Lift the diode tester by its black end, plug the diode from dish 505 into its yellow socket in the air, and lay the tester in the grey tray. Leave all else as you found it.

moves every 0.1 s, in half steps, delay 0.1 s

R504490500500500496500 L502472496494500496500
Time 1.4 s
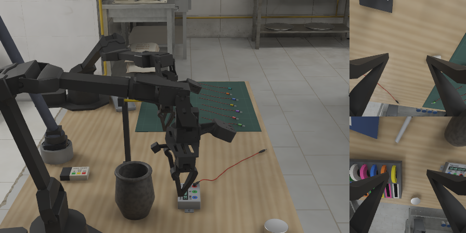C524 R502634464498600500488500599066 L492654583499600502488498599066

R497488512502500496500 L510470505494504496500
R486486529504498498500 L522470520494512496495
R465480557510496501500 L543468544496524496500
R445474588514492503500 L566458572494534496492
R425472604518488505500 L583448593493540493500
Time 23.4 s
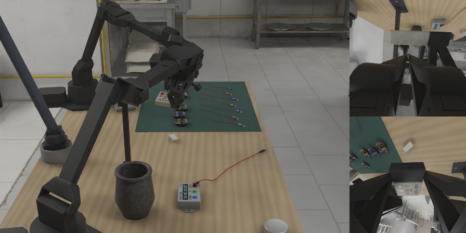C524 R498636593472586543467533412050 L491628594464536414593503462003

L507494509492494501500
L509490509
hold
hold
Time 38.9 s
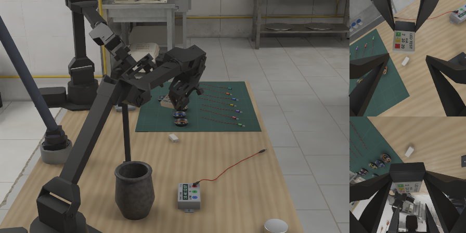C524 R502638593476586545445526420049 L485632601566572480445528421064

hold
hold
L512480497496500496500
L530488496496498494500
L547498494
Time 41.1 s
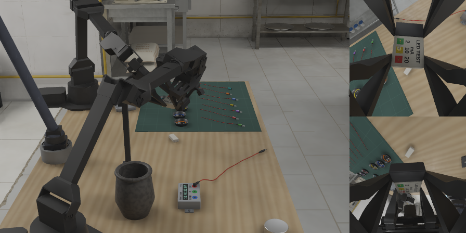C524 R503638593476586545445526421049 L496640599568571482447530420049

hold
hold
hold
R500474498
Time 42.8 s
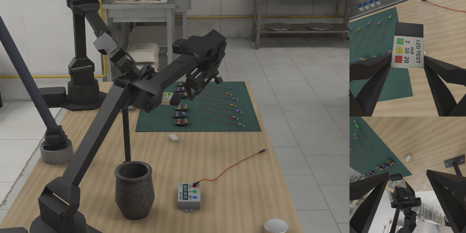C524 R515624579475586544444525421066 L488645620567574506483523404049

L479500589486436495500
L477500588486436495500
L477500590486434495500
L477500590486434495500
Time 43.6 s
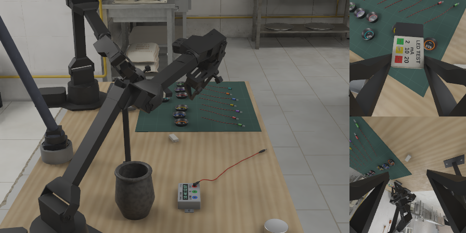C524 R515624579475586544444525421066 L479651646551575542551512415049

L460508579491434493500
L456510577493432493500
L452510572493432491500
L448512570495434492500
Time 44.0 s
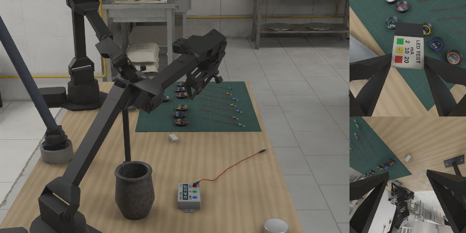C524 R515624579475586544444525421066 L473655658535576555579508439049

L444514568495434492500
L443514566494434494500
L439516561496432494500
L437516557496432494500
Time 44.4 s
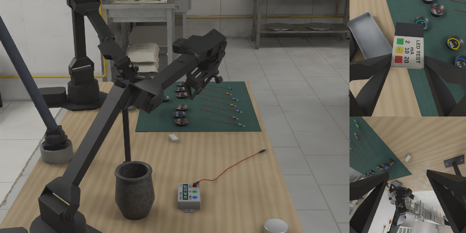C524 R515624579475586544444525421066 L464659669516576563596504471049

L434518551498432494500
L430520545498434494500
L435520539498440494500
L443514532498450494500
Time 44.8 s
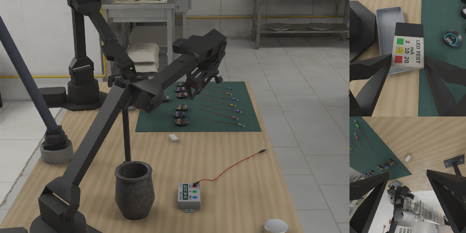C524 R515624579475586544444525421066 L453663676495575565600501508049

L458508523498464496500
L477502514498478498500
L489498507
hold
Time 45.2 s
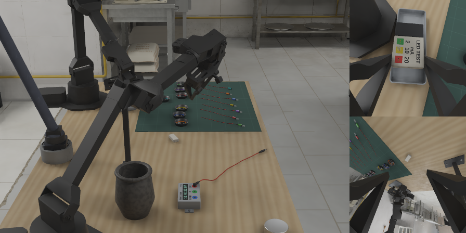C524 R515624579475586544444525421066 L447665680483575564597500526049

hold
hold
R502478500 L504502504500498496500
L506510506502500498500
L507518509502502498500
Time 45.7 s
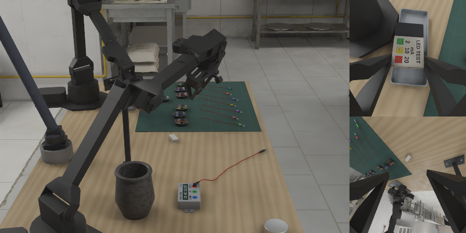C524 R515624579475586545444525421066 L447666680483575563596499527049

L507526509502502498500
L507530511502502498500
L505532510502502498500
L505534510500502498500
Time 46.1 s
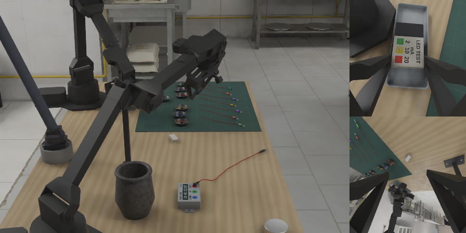C524 R515624579475586545444525421066 L448670681484575564597499525049

L505532510500502498500
L505528510500502498500
L505520508
L504512506
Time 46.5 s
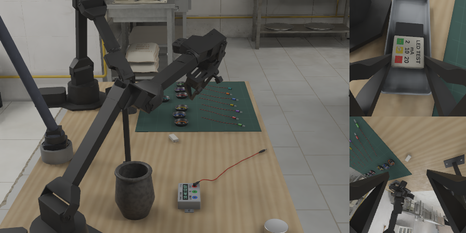C524 R515624579475586545444525421066 L448675682486575565597498523049

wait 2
L502502504
L502494504500500498510
L502494504500500498509
hold
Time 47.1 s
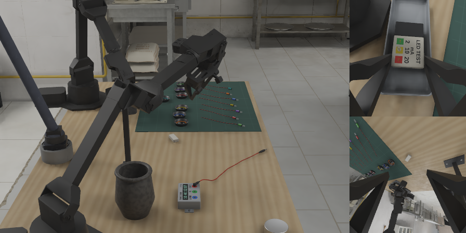C524 R515624579475586545444525421066 L448675682486575565597498523054

L502492504
hold
L502484504
L502472502
L502452500
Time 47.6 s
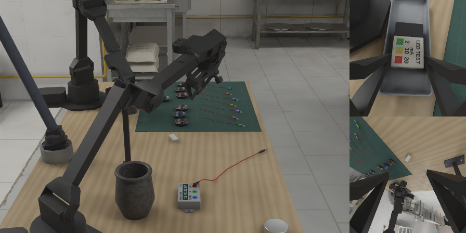C524 R515624579475586545444525421066 L448674682486574565597498523058

L504434496
L509420483
L513414467
L514412455
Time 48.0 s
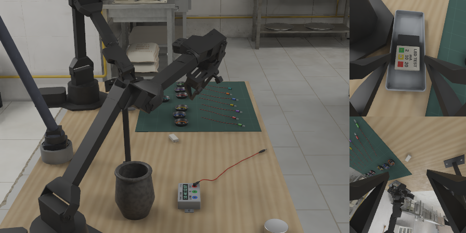C524 R515624579475586545444525421066 L448664682485574566597499524058

L514416447
L512426449
L511440457
L508458471
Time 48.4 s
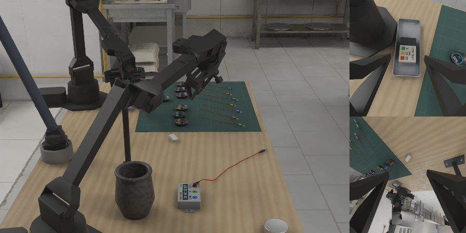C524 R515624579475586545444525421066 L449654675485573566597499524058

hold
hold
hold
hold
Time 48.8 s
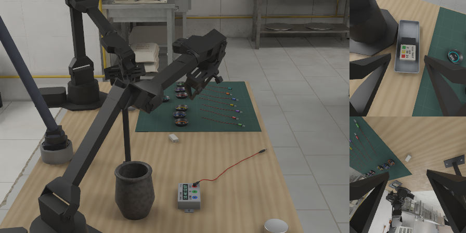C524 R515624579475586545444525421066 L450652674485573566597499524058

hold
hold
hold
hold
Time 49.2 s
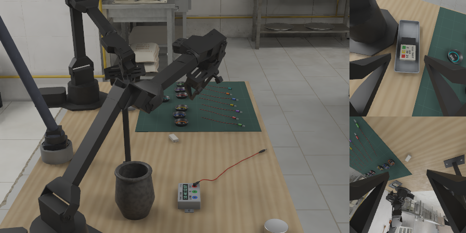C524 R515624579475586545444525421066 L450652674485573566597499524058

hold
hold
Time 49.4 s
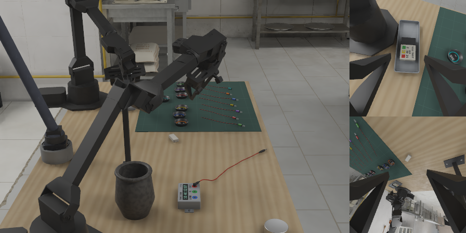C524 R515624579475586545444525421066 L450652674485573566597499524058

hold
L505488490
hold
hold
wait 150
done
